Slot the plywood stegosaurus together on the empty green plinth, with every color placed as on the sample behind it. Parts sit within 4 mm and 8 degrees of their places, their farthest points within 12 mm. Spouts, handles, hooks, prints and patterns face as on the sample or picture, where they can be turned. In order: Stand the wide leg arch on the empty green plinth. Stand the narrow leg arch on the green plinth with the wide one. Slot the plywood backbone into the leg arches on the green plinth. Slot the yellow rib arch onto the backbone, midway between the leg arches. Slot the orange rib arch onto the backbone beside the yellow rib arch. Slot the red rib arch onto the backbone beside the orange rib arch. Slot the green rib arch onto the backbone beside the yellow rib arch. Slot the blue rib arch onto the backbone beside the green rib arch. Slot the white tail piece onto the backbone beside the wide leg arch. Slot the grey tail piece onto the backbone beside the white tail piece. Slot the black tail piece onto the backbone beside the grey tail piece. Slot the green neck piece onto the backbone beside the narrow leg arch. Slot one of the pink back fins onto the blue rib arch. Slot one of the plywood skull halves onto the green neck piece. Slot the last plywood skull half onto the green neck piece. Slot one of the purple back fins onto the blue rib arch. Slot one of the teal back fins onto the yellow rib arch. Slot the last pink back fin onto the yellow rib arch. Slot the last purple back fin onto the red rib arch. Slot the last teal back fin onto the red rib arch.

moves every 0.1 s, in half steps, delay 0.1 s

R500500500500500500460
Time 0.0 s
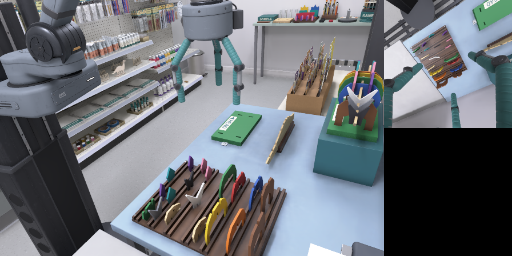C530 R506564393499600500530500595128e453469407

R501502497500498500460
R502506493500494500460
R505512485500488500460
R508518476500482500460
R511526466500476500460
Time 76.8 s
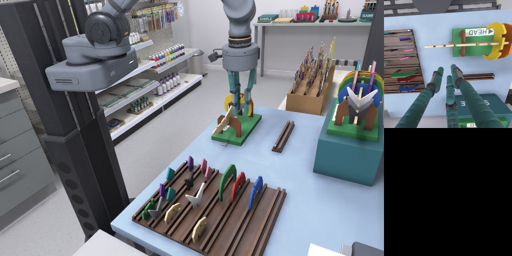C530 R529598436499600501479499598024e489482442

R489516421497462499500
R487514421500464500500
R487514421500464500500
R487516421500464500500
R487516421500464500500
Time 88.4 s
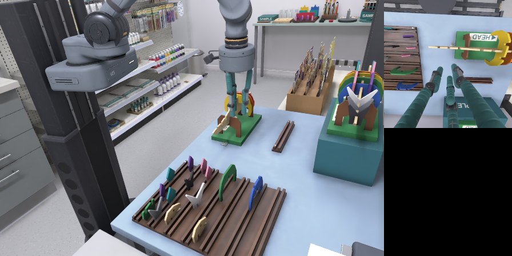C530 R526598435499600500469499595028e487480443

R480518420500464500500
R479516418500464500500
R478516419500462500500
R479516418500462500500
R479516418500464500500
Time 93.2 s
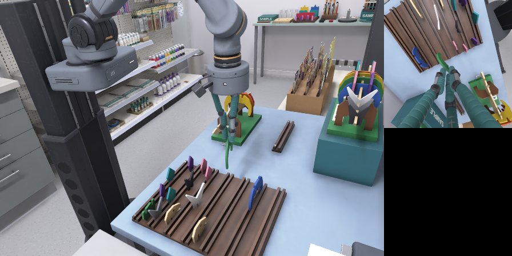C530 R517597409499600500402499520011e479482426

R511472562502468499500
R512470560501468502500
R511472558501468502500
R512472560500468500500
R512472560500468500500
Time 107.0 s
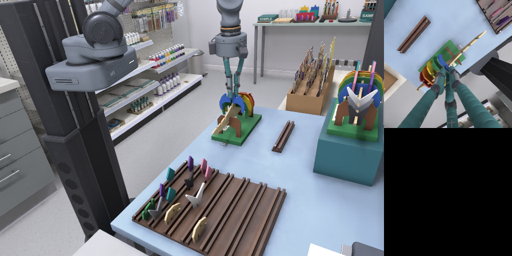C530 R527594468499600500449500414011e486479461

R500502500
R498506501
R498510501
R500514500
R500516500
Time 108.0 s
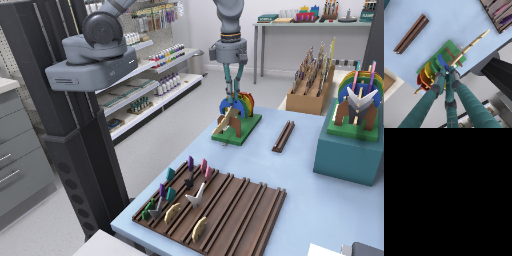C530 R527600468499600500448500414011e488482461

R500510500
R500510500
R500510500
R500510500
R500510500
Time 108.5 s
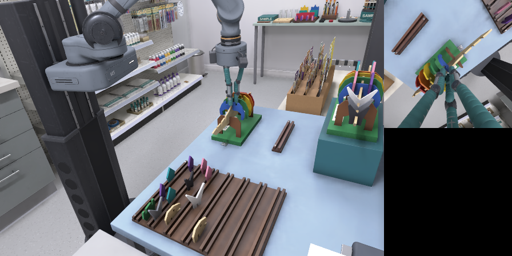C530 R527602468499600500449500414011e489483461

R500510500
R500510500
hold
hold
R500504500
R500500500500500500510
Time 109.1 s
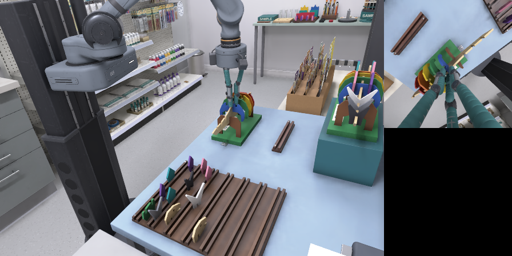C530 R527603468500600500448500414011e490484461

R500500500500500500507
hold
hold
hold
hold
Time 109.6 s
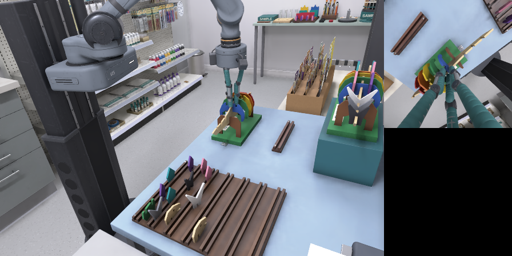C530 R527603468500600500448500414017e490484461

R500498500
R501490502
R501478502
R499460496500502500500
R494448485500508500510
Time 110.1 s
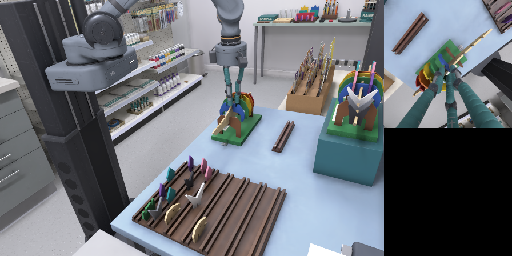C530 R527599468500600500448500414018e487480461

R486466464500520500500
R479492446500532500500
R477508438500536500500
R476512436501538502500
R477512438501538502500
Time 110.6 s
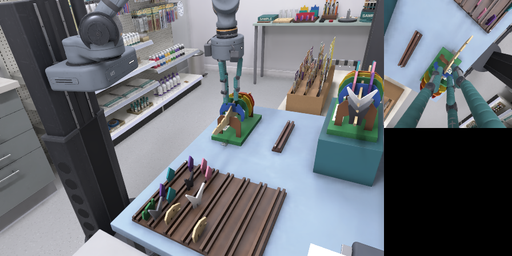C530 R522595456500600500429500430028e482477452

R477514438500536500500
R476514436500536500500
R476512436500536500500
R477512438500538500500
R477514438498538501500
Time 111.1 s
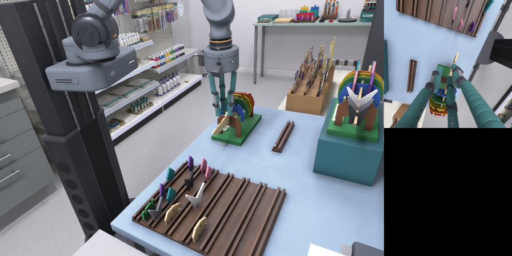C530 R515598438500600501409500460028e479478441

R475514439498536501500
R477512438500536500500
R476512436500536500500
R476512436500536500500
R477514438500536500500
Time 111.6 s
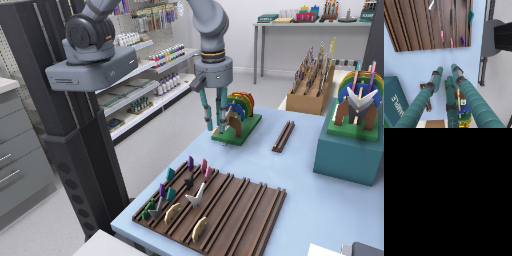C530 R509601423500600501400500491028e476479432

R477514438498536501500
R476512436498538501500
R476512436500538500500
R477512438500536500500
R477512438498536501500
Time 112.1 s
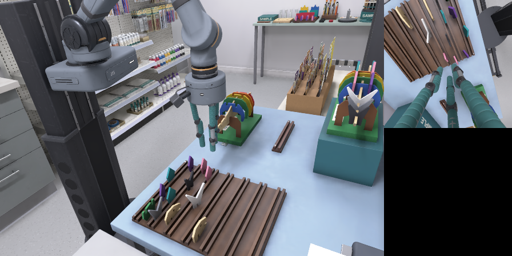C530 R501605404499600501405499530028e472483417

R477512438498536501500
R477514438500536500500
R476514436500536500500
R477512438498536501500
R480512448498532501500
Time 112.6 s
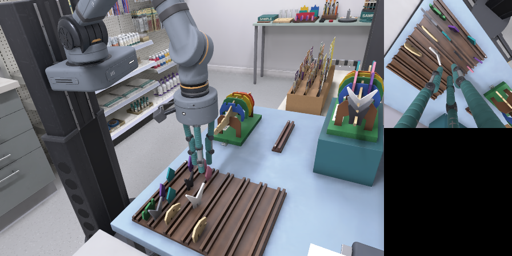C530 R495609387499600501421499561028e468487406

R485512461500524500500
R489510472499516498500
R493510481497510499500
R496506491498504501500
hold
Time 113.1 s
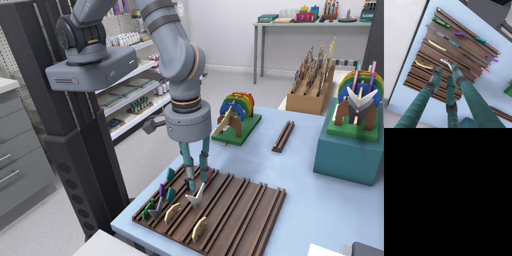C530 R491612378499600501433499574028e466490401

hold
hold
R501506502
R501514502
R500518500
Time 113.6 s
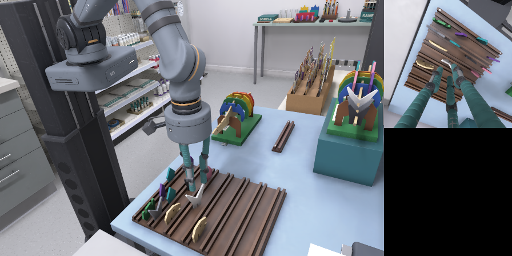C530 R491613378499600500433499574028e467491401

R500518500500502500500
R500522500
R500528500
R499530498
R501528497
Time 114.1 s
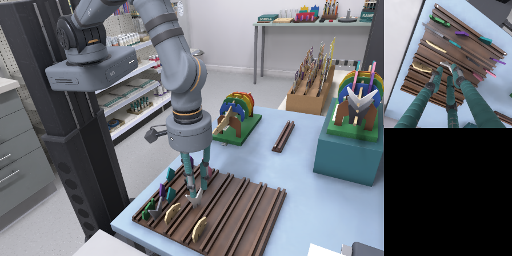C530 R491620378499600501433499575028e469496399

R500528500
R500528500
R500520500
R500512500
hold
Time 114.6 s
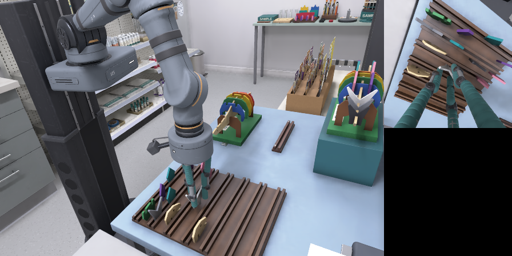C530 R491626378499600501433499575028e471501398

hold
hold
R500500500500500500472
hold
hold
hold
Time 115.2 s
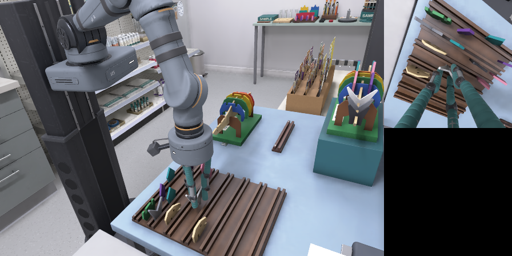C530 R491627378499600500433499575020e471501398

hold
hold
hold
hold
hold
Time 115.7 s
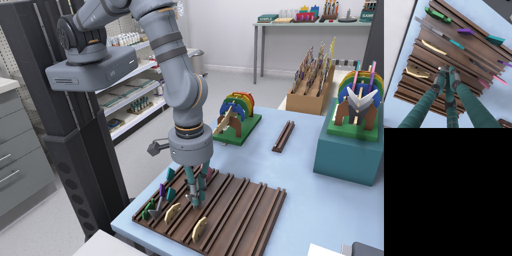C530 R491627378499600500433499575011e471501398

hold
R500492500
R500480500
R500464500
R501452504500496500500
R507454523500484500500
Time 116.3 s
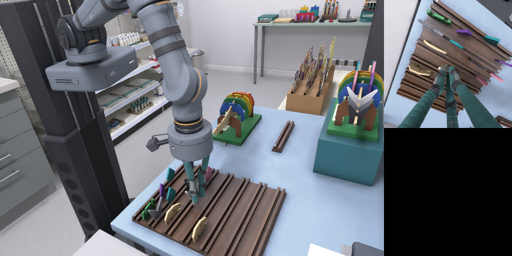C530 R491621378499600500433499574011e469495400

R514460542501472502500e496468534
R518468549501468502500e501474536
R516474547502468499500
R517478545502468499500
R516476543500470500500
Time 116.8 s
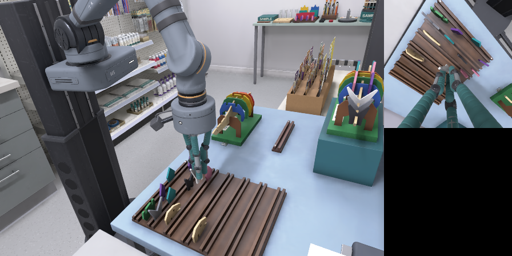C530 R495611389499600500416499554011e469487409

R515476546501470502500
R515478546501468502500
R515482546500470500500
R516486543502470499500
R514488544503470501500
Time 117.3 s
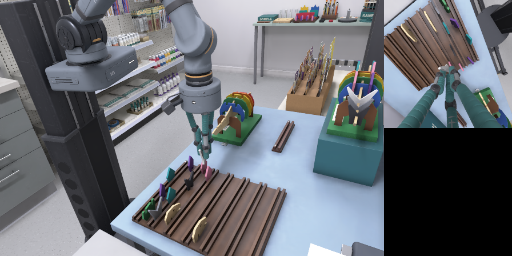C530 R500605401499600500404499527011e471482418

R517488545500470500500
R517488545500470500500
R515486546500470500500
R514488544500470500500
R516488543502468499500
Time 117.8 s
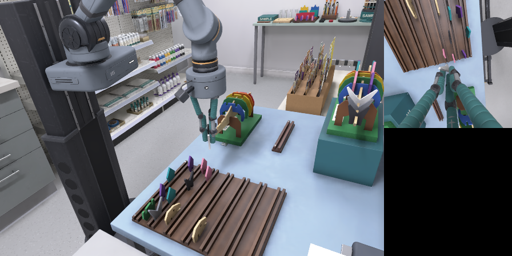C530 R504602414499600499400499498011e473479427

R516488543503468501500
R515488546501470502500
R515488546500470500500
R515488546500470500500
R514490544500470500500
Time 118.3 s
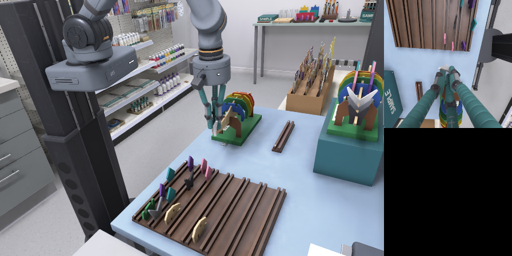C530 R508598426499600500405499468011e475477435

R516492543500470500500
R517492545502470499500
R516492543502470499500
R514494544500470500500
R515494546500470500500
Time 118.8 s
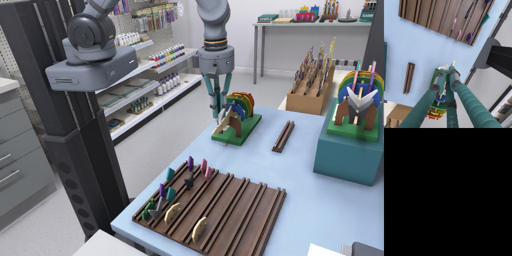C530 R513596438499600500419499442011e477476443

R515494546500468500500
R514492544500468500500
R516494543500470500500
R516498541501472502500
R513510534501476502500
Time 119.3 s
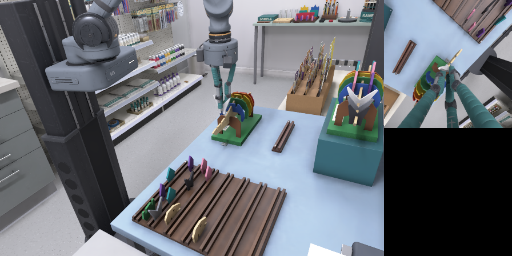C530 R517594450499600499439499421011e480476450

R509524524502482499500
R505526513
R502520506499498498500
R499510503
R498504501
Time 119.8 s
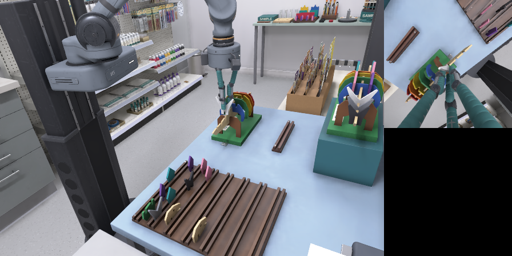C530 R519599455499600499448499414011e483479453

hold
hold
hold
hold
R500504500
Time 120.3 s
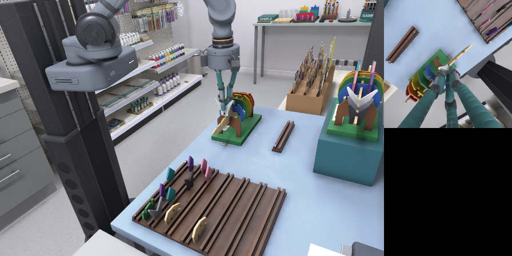C530 R519600455499600499448499414011e483479453

R500510500
R501514502
R501514502
R500514500
R500512500502500499500
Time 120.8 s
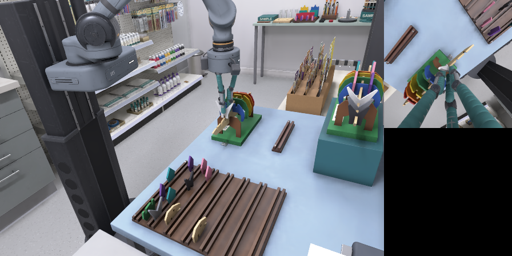C530 R519602455499600499448499414011e485481453

R500514500
R501518502
R501520502
R501518504
hold
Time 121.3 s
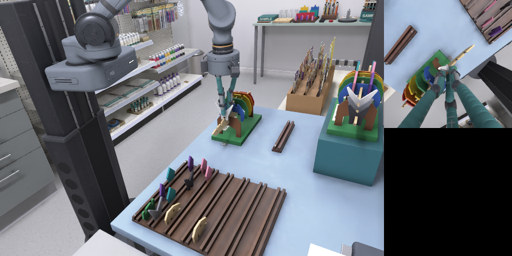C530 R519604455499600499448499414011e486482453

hold
R501510502
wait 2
R501510502507498497500
R500512500509498496500
R500512500499500503500
R501514504488500507500
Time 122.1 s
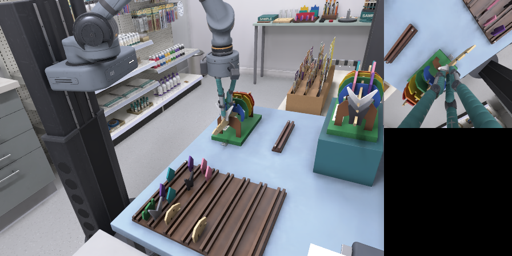C530 R518605454500600503449503414011e486482452

R502512506496500501500
R501510502512500493500
R497510497509500496500
R500508500499500503500
R502506506493500505500
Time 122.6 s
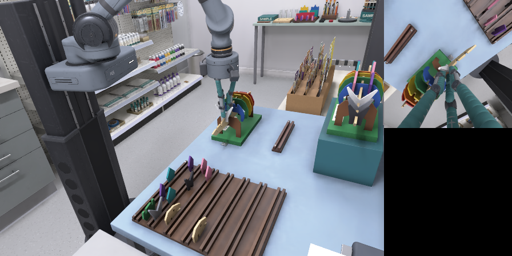C530 R518606454501600503449502414011e486483452

R502506506496500501500
hold
hold
R500510500506500498500
R501510502507500495500
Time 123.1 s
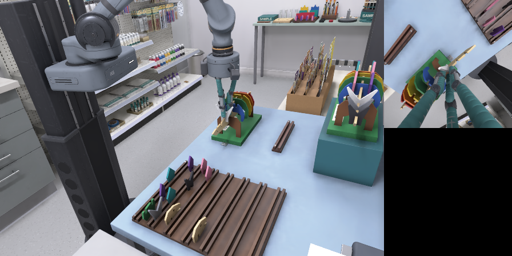C530 R519606455500600501448500414011e486483452

R501512504498500501500
R502514506488500509500
R502512506497500503500
R501512502512500493500
R497510499511500494500
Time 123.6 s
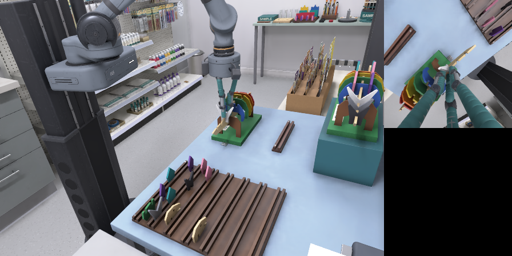C530 R519607455499600500448499414011e486483452

R500508500497500503500
hold
hold
hold
R500508500
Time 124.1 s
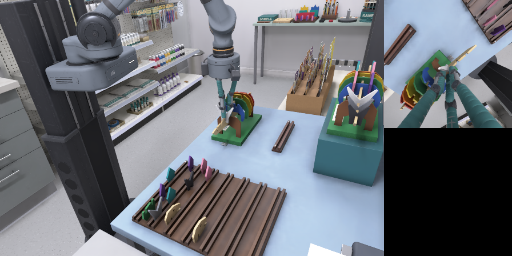C530 R519607455499600500448499414011e487483453

hold
hold
hold
hold
R498510501506498498500
